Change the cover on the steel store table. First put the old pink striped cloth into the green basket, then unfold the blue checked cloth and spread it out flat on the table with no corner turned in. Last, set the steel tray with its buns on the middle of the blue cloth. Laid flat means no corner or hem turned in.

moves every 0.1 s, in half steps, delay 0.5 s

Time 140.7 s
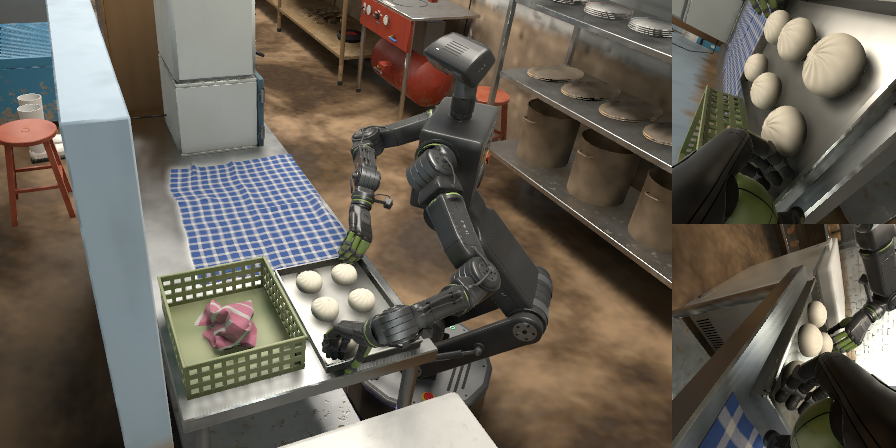C533 R523742585446581477539500408029t515525624i521569625m504569625r487570622l473571609e542707693 L523744488468594487539500408030t515476624i521431625m504431625r487430622l472428610e597707521

Rt500505500i500496500m500496500r500494500l500495500 Lt500496500i500505500m500505500r500506500l500505500
Rt500505500i500496500m500496500r500494500l500495500 Lt500496500i500505500m500505500r500506500l500506500
Rt500504500i500496500m500496500r500494500l500495500 Li500505500m500505500r500506500l500506500
Rt500505500i500496500m500496500r500494500l500495500 Lt500497500i500505500m500505500r500506500l500506500
Rt500505500i500496500m500496500r500494500l500495500 Lt500497500i500505500m500505500r500506500l500506499
Rt500505500i500496500m500496500r500494500l500495500 Lt500496500i500505500m500505500r500506500l500506499
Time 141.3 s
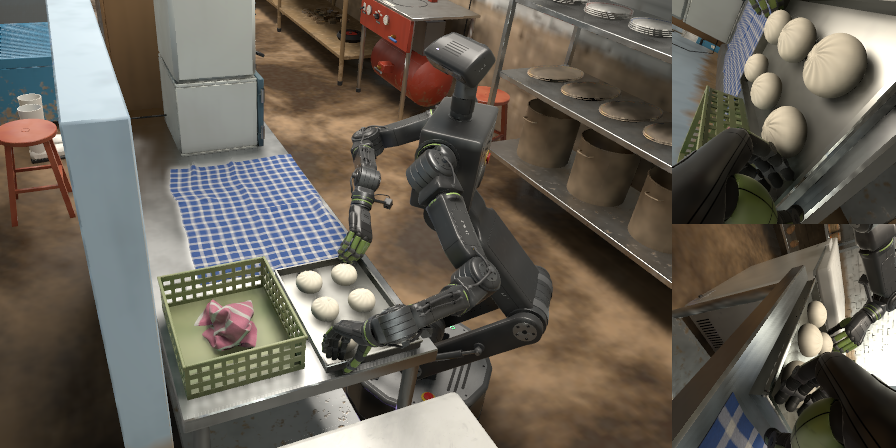C533 R523742585446581477539500408023t515528625i521566625m504566625r487565622l473568609e542707693 L523744488468594487539500408023t515473624i521435625m504435625r487434622l472432610e597708521

Rt500505500i500495500m500496500r500494499l500495500 Lt500496500i500505500m500505500r500506500l501506500
Rt500505500i500495500m500496500l500494500 Lt500496500i500506500m500505500
Rt500505500i500495500m500496500 Lt500496500i500505500m500505500
Ri500499500m500495500 Lt500496500
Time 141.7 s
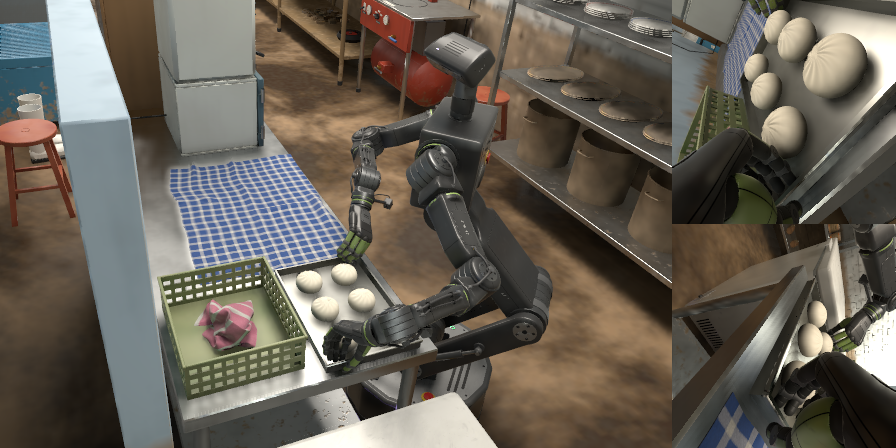C533 R523742585446581477539500408012t515534625i521561625m504561625r487557622l473561609e542707693 L523744488468594487539500408013t515469624i521441625m504441625r487442622l472440610e597708521

Rt500507497i500496498m500499499 Lt500495499i499504499m500501499r500505499l500505500
Rt502518492i499491496m500497497 Lt501484494i499509496m500504497
Rt503528486i499485493m500494496 Lt503474488i498515493m501507496r501504498
Rt503529485i499484493m500492496 Lt504471486i498516492m501508496r501505498
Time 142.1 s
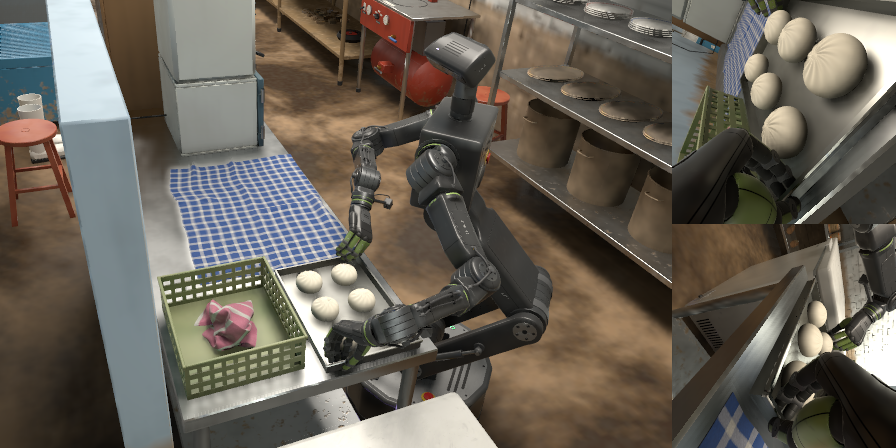C533 R523742585446581477539500408002t515539625i521557626m504557625r487551621l472556609e541707693 L523744488468594487539500408004t515465624i521446626m504446625r487448622l472446609e597708521

Rt503527486i499483493 Lt504471486i499517492m501509496
R500494502 L499492504r501505498
R502486502m501493497 L501484504t503471486i497516493r501505498
R501472504500500502500i497483492 L501470506
